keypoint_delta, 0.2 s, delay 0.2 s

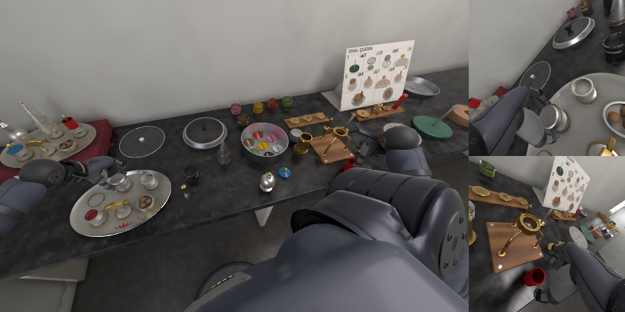R 472 522 403, 0 100 0, 56 0 83, 62, tips 15 8 124, 24 86 125, 6 85 125, -10 40 66, -22 39 60. L -421 541 318, 0 100 0, -12 0 -99, 49, tips 15 -13 124, 24 -78 125, 7 -77 125, -10 -42 56, -22 -41 51. Base. Head -34 52. Camera 604, 0 79 62, 100 0 0

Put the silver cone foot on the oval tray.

R500500500498500496503500504t500500500i500500500m500500500r500500500l500500499 L500503500502500515498499486t500488499i499505500m500507499r500501501l501500500 B500500500
